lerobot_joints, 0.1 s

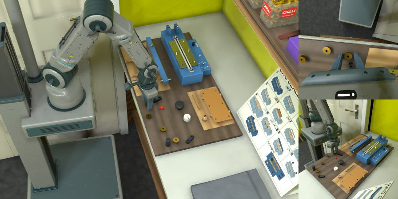R joints 34 27 27 136 -31 24 4, 402 -58 31, 0 0 -100, -28 96 0, 36. Torso joints 467. Camera 217 -1179 1383, 11 64 -76, 98 -17 0
{"j1.pos": 33.8, "j2.pos": 26.6, "j3.pos": 27.4, "j4.pos": 135.5, "j5.pos": -31.4, "j6.pos": 23.5, "j7.pos": 3.9, "grip.pos": 33, "t1.pos": 467.5}

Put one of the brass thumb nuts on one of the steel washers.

{"j1.pos": 33.9, "j2.pos": 26.7, "j3.pos": 27.5, "j4.pos": 135.5, "j5.pos": -31.5, "j6.pos": 23.6, "j7.pos": 3.6, "grip.pos": 0, "t1.pos": 467.5}
